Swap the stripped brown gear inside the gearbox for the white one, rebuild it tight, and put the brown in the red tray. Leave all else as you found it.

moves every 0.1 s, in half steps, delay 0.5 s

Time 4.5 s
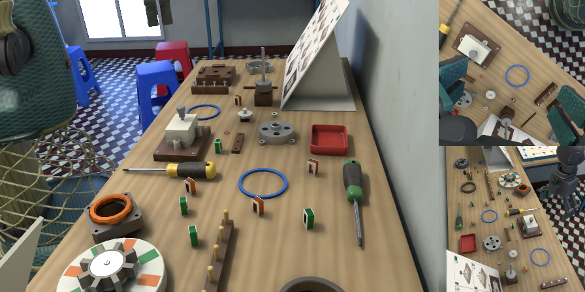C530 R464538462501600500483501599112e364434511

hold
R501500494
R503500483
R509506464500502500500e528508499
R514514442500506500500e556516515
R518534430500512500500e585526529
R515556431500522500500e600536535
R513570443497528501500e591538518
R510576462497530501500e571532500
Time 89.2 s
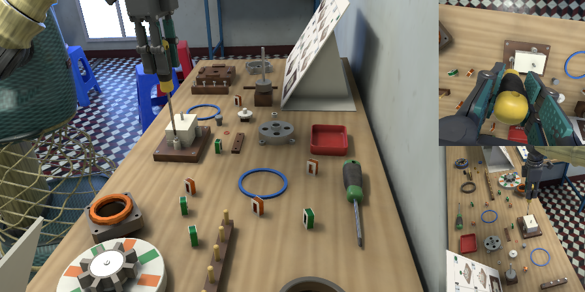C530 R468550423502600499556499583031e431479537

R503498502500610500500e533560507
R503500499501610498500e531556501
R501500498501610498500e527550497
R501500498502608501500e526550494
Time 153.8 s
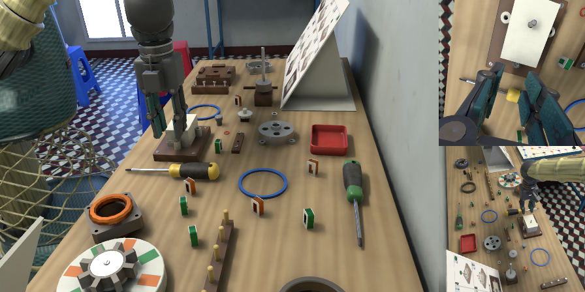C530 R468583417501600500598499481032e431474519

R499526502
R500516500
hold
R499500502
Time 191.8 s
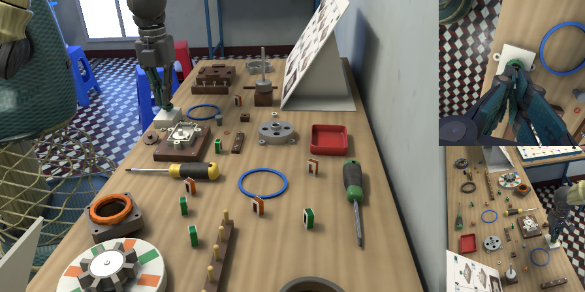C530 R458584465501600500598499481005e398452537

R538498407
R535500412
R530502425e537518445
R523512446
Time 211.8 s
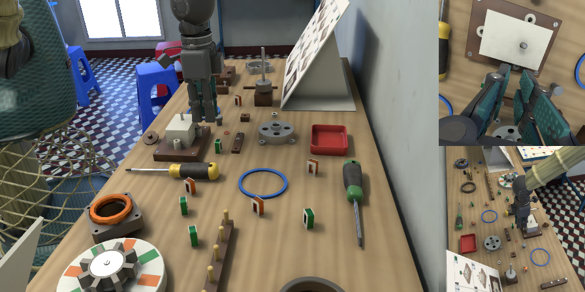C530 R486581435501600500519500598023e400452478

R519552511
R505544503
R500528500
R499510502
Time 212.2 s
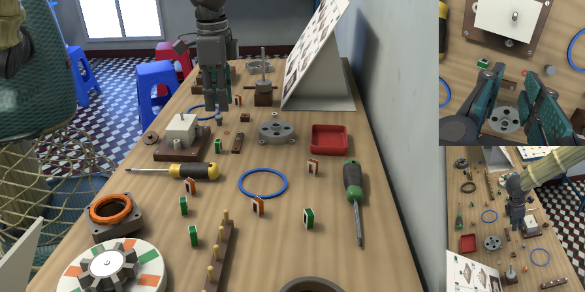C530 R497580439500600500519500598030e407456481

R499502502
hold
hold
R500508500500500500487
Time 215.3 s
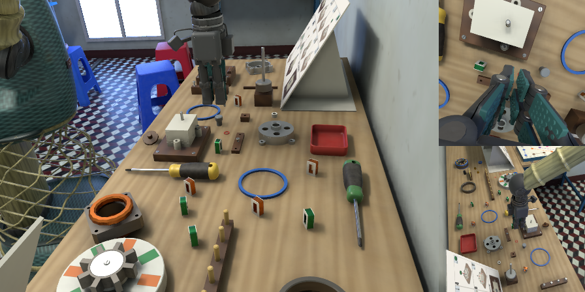C530 R487575440501600500519500598008e398450483

R454528500
R478530499
R491522500
R497510501
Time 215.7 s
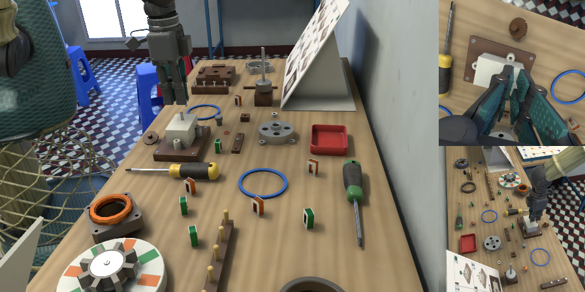C530 R465576440502600500519500598008e383442483

hold
hold
R502508501
R502518501
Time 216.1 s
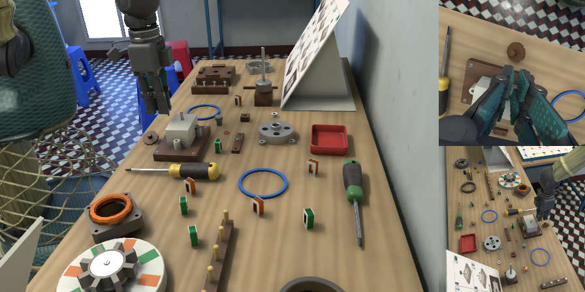C530 R459581440501600500519500598008e381442482

R503522499
R500522500
R499518502
R499512502
R500510500
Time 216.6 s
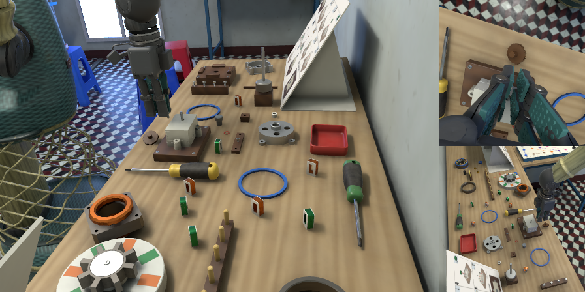C530 R459583440501600500519500598008e383443481

R500510500
R500510500
R500508500
hold
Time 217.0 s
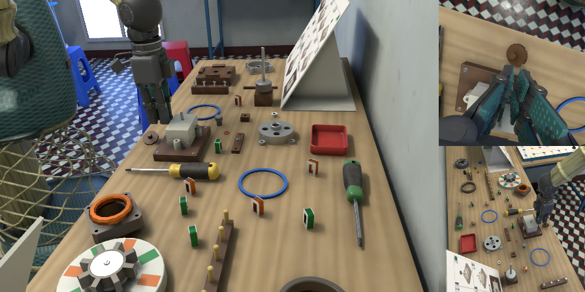C530 R459587440501600500519500598008e386444480

R500500500
hold
hold
R500498500500500500509
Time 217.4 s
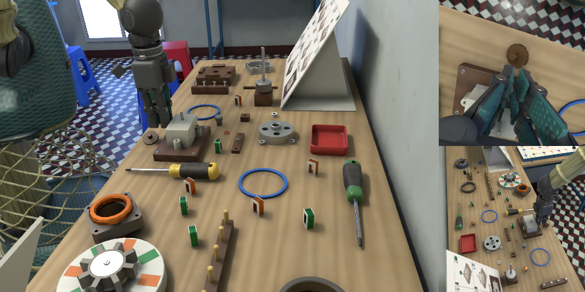C530 R459590440501600500519500598008e387445479

hold
hold
hold
R500492500
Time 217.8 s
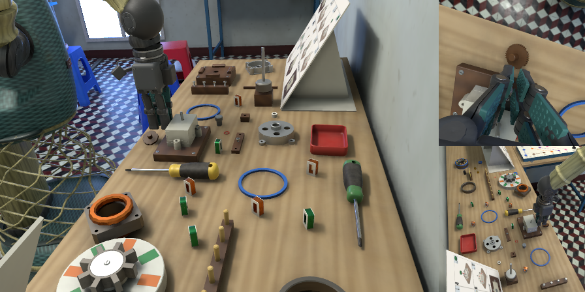C530 R459590440501600500519500598008e387445479

R500480500
R499464502
R501446503
R512448500500500500513
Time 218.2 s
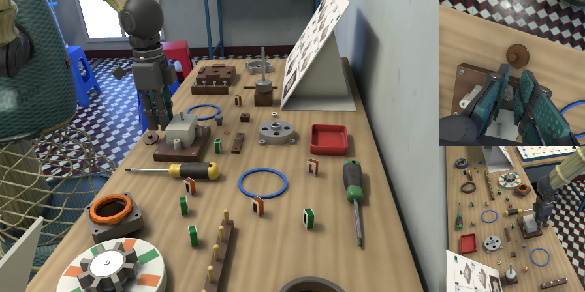C530 R459590439501600500519499598017e387445478

R529464493
R554482489
R579494485
R597500483
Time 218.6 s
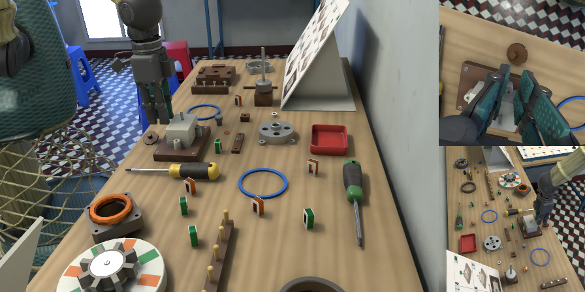C530 R459583440501600500519500598017e383443481

R604502482
R605500480
R606498481
R599508482e570550493
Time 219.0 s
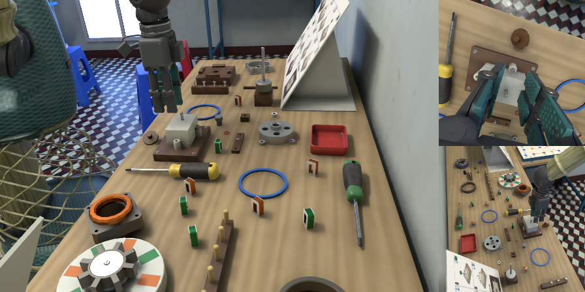C530 R470577437501600500519500598030e388445481

R586524486e567550494
R563538489e554546489
R539548492e542536487
R518548496e526526489
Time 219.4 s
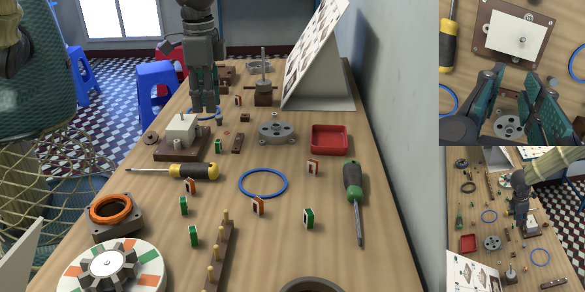C530 R493577433500600500519499598030e403454477

R504534500e515514494
R499516502e504506497
R497504501498500499500e501500498
hold
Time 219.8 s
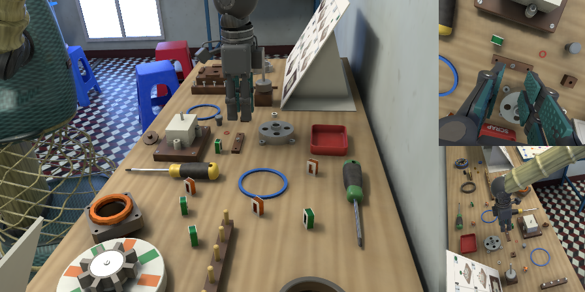C530 R507584431500600501519499598030e416465475

hold
hold
R500508500500500500487
R500518500
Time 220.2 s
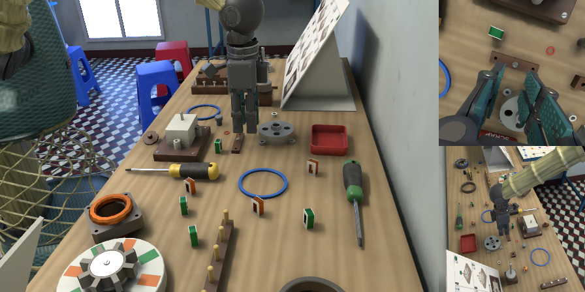C530 R508589431501600500519500598030e418467475

R500530500
R500534500
R499526502
R499516502
R499506502
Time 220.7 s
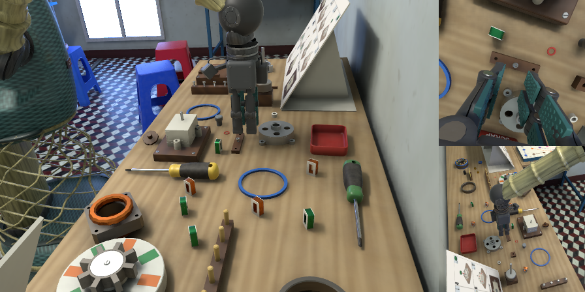C530 R508591430501600500519500598022e419467474

hold
R500498500500500500489
hold
R499498502
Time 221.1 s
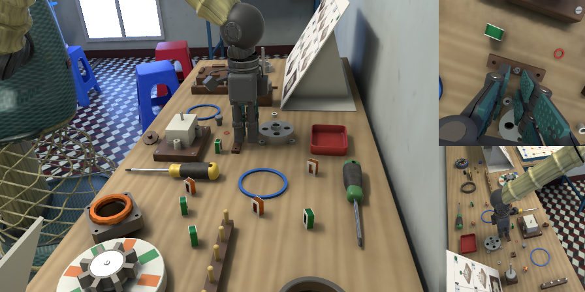C530 R508597430501600500519500598017e421470473

hold
hold
hold
R500488500
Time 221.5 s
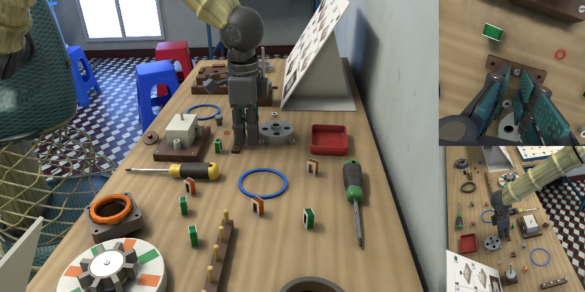C530 R508598430501600500519500598008e421470473

R500474500
R499450502
R496432503500502500500
R489428499500512500500
R479438493500524500500
R465460490500540500500
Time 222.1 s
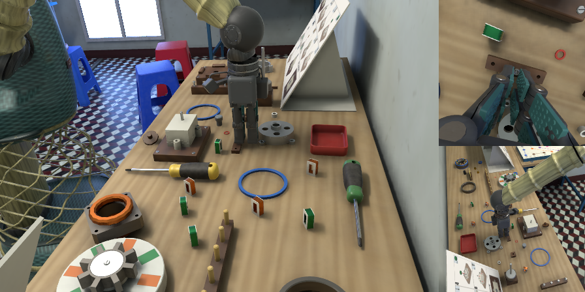C530 R508596430501600500519500598008e420469473

R450480486500556500500
R439492482500570500500
R432496478499576502500
R428498476499580502500
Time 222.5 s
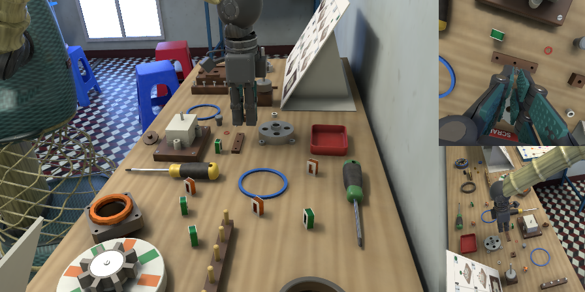C530 R507583430501600500525500597008e414463477

R429498479500580500500e501492551
R429500479500578500500
R434500479499576502500
R440500480499568502500
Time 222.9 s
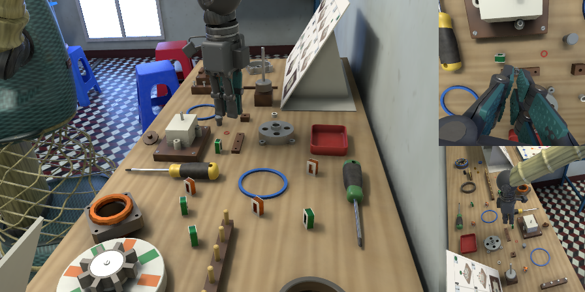C530 R495579426501600500564499577008e411458485

R450500484500558500500
R458500488500546500500
R470502492500534500500
R484510496501520503500
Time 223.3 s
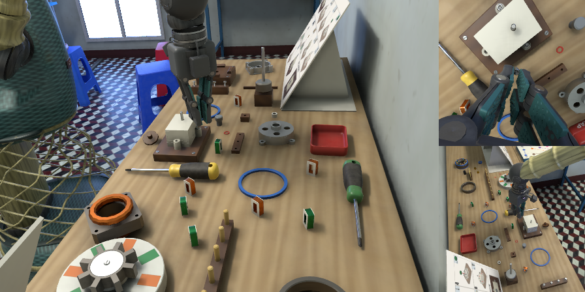C530 R480579421502600500596498528008e411456495

R493514496
R498510499
R499502502500500500500
R499498502
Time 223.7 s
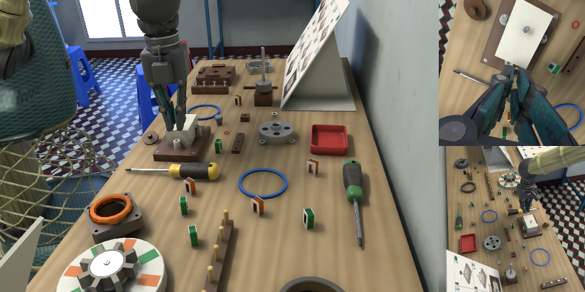C530 R470579418502600500599498487008e411456500

hold
hold
hold
R501508503
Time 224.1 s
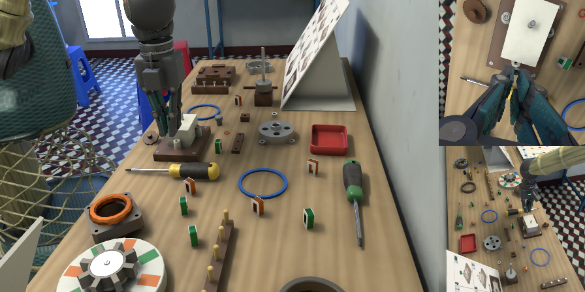C530 R469582417501600500598499482008e413457500

R501518503
R501524503
R499522502
R499518502
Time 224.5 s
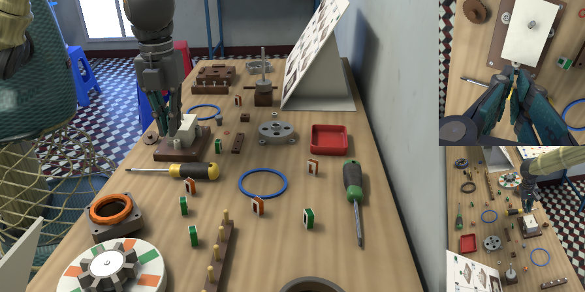C530 R469582417501600500598499481008e413457500

R500514500
R500510500
R499510502
R499510502
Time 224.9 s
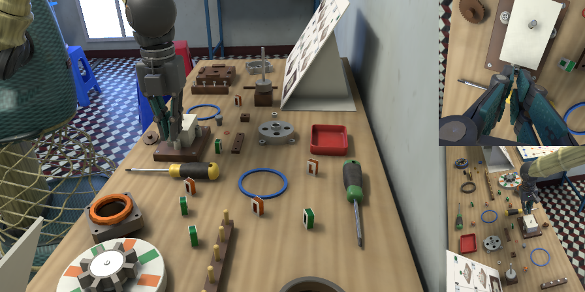C530 R469586418501600500598499481008e414459498

R499508502
hold
R500500500
R500498500498500499497
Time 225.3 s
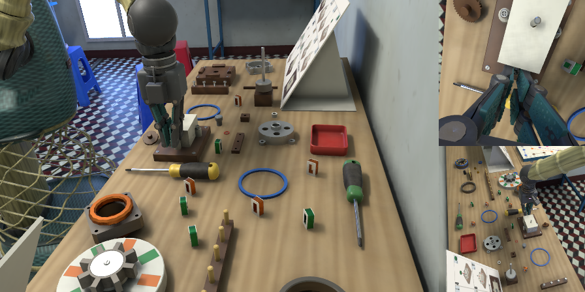C530 R469589417501600500598499481008e415460497

hold
hold
hold
hold
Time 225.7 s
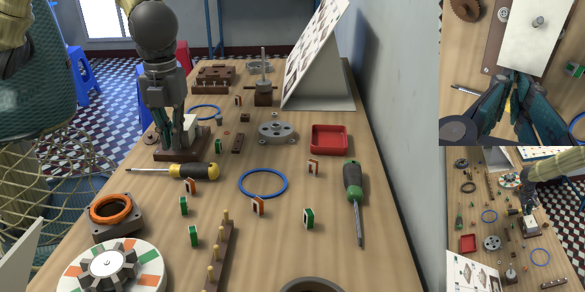C530 R469590418501600500598499481008e416460497

R500498500500500500509
hold
hold
hold
R499492502
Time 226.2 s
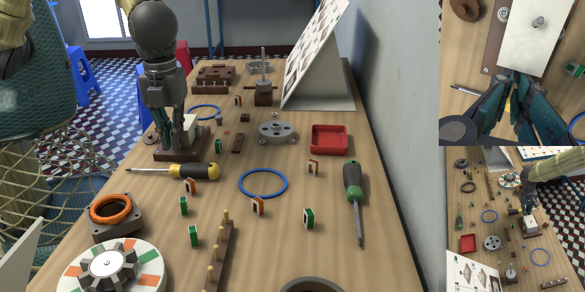C530 R469590418501600500598499482008e416460497

R499480502
R500464500
R500448500500502500500
R502452497500512500540
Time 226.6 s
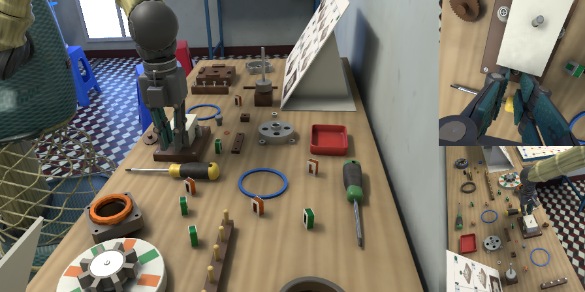C530 R469590418501600500598499482017e416460497

R507470492500528500540
R513488484500548500540e536528527
R519496478500570500526
R522500473499584502500
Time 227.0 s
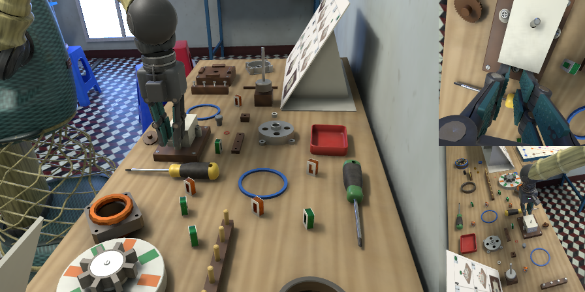C530 R469585417501600500598499481017e413458499

R524500470499592502500
R525500468500596500500
R523498467500596500500
R521498470500588500500
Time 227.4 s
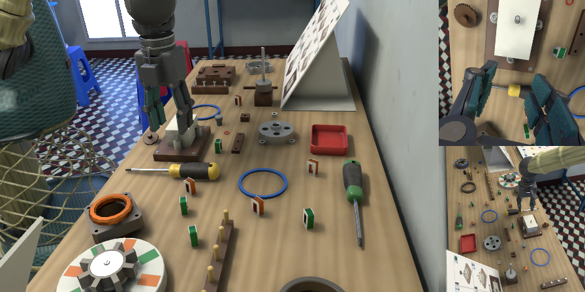C530 R471579415501600500590499456063e419463505

R519502474498578499500e544554506
R515510481498562499500e537548504
R510524487498542499500e528538499
R505530491500524500500
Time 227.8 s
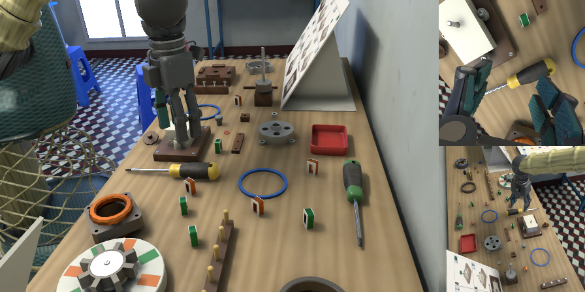C530 R476579408500600500540500409064e432475508

R502526497500510500500
R500516500
R499506502
hold
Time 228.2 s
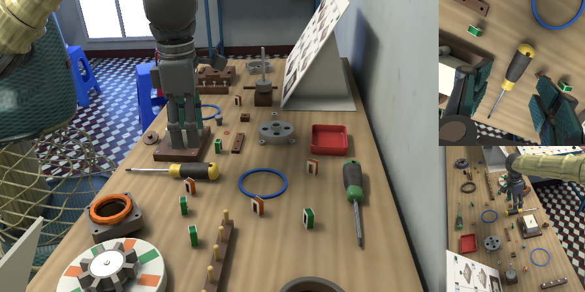C530 R480581403500600500488500401064e440485509

hold
R502506501500502500482
R503516499
R505534496500502500500
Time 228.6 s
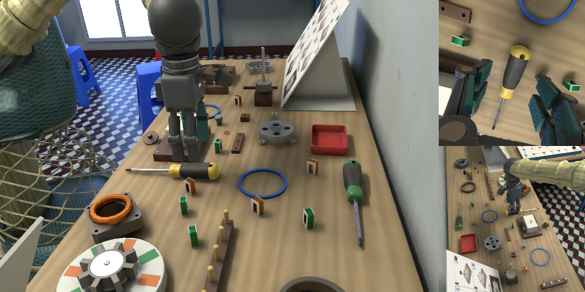C530 R480586402500600500481500402064e442488508

R507546495
R505548496500502500500
R501540498
R499528502
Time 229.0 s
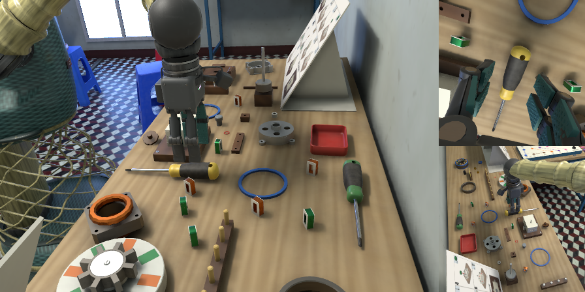C530 R481587402500600500480500402045e442489508

R499516502e508512502
R499506502
hold
hold
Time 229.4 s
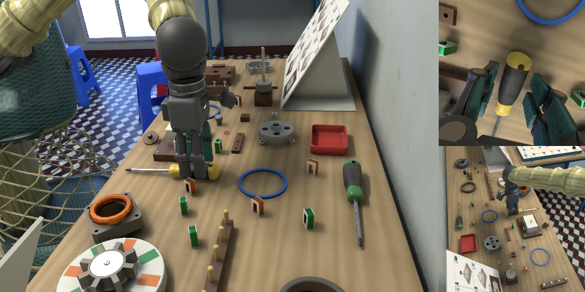C530 R482597401500600501479501402046e445493505

R500498500498500499481
hold
R499498502500500500500
hold
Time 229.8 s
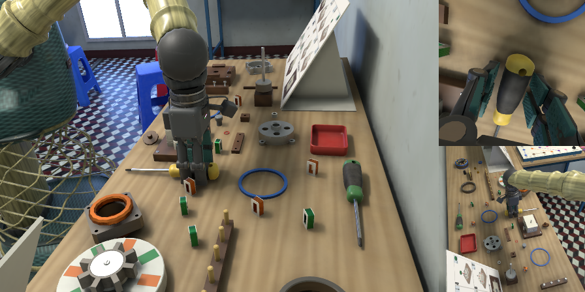C530 R482600401500600501479501402046e446494505

hold
R500498500500500500493
R500498500500500500504
hold
hold
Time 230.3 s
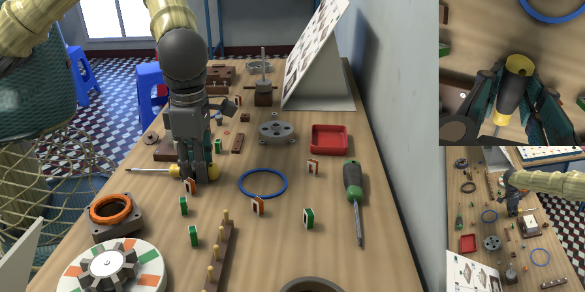C530 R482600401500600500479500402032e446494505

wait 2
R499486502
R499470502
R499444502
R499420502
R496404503500496500500e473462515
